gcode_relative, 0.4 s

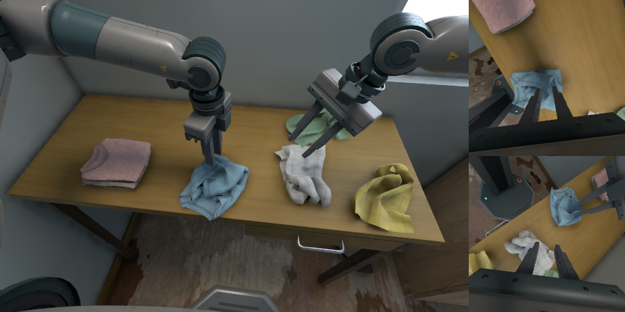R 495 -105 997, 0 34 -94, 70 67 24, 40. L 484 107 934, -1 0 -100, 96 -29 -1, 29. Base. Head 7 53. Camera 130 9 1413, 60 7 -80, 12 -99 0

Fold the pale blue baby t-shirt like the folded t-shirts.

T2 G91 G1 X0.1 Y-0.2 Z-30.5 A0.1 B-0.4 C-6.4 S29.1
